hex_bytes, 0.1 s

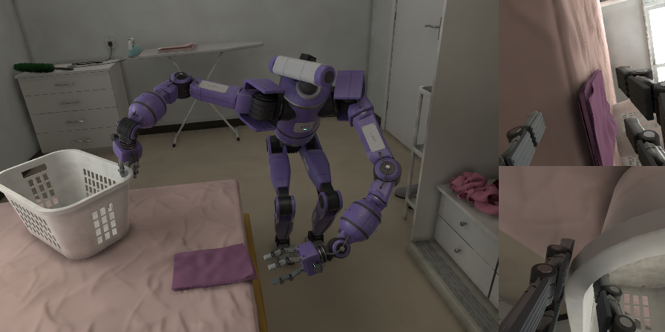R -564 675 1427, -32 88 35, -74 0 -67, 29. L 23 915 1036, -96 17 -23, -17 -99 -4, 80. Camera 1375, -3 43 90, 100 7 0

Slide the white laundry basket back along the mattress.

7FF800800800800800ED380080080180080080060D
